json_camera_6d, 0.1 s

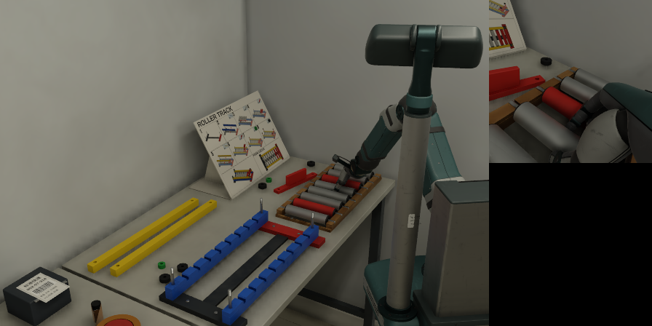R 325 87 2043, -44 74 51, 32 -40 86, 15, tips 16 26 124, 16 68 125, 6 44 72. Base. Camera 955, -2 -91 -41
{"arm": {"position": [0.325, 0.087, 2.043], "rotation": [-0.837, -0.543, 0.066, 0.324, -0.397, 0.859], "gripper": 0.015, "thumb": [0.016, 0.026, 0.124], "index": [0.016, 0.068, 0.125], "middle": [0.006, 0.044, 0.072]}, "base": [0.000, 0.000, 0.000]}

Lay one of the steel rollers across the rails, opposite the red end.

{"arm": {"position": [0.324, 0.071, 2.036], "rotation": [-0.837, -0.543, 0.065, 0.325, -0.397, 0.858], "gripper": 0.000, "thumb": [0.018, 0.053, 0.115], "index": [0.019, 0.041, 0.115], "middle": [0.006, 0.044, 0.069]}, "base": [0.000, 0.000, 0.000]}
